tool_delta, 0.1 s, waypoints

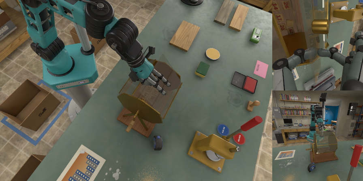R 81 537 274, 46 85 -25, 73 -52 -43, 2, tips 0 -10 108, 19 67 122, 0 6 108, -19 66 122. Camera 875, 4 90 42, 100 -5 0

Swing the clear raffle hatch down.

R500495501502500500499t500507495i500500500m500493497r500501500
